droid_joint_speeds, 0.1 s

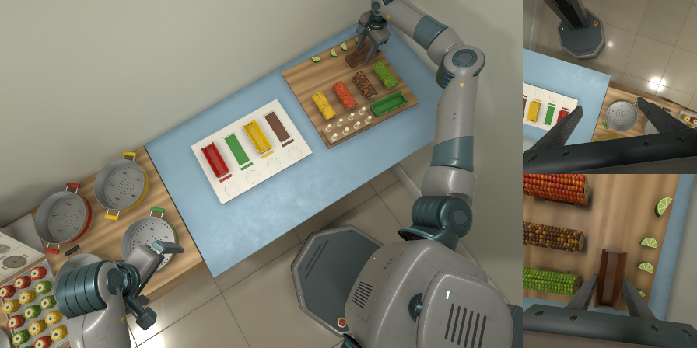R joints 108 74 -122 53 -77 81 -84, 513 -804 36, 0 0 -100, 87 -49 0, 57. L joints 140 36 -118 84 -52 98 -139, 587 265 387, 0 0 -100, 0 100 0, 128. Torso joints 616. Base. Camera 378 58 1086, 19 -18 -96, -83 -55 -7

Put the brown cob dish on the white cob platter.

[0.10, 0.02, 0.01, 0.03, -0.06, 0.09, 0.02, 0.64, 0.00, 0.00, 0.00, 0.00, 0.00, 0.00, 0.00, 0.00, 0.000, 0.000, 0.000, 0.00]
